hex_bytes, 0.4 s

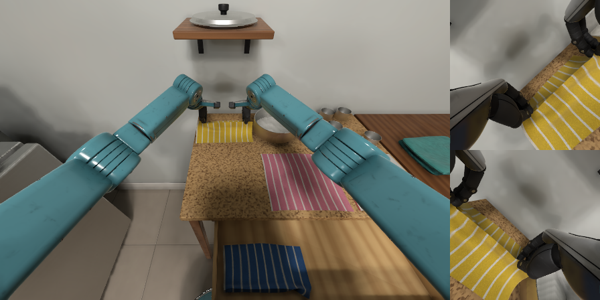R 91 412 554, 0 100 2, 0 -2 100, 0, tips 16 45 122, 22 55 125, 4 53 124. L -94 411 553, 0 100 2, 0 2 -100, 0, tips 14 -49 121, 21 -51 124, 4 -56 126. Base. Head 0 47. Camera 1256, 0 73 68, 100 0 0

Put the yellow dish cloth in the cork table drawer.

80178B6C3800800800FFF8008008008008008008008008008018766C6800800800FFF800800800800800800800800800800800800800800
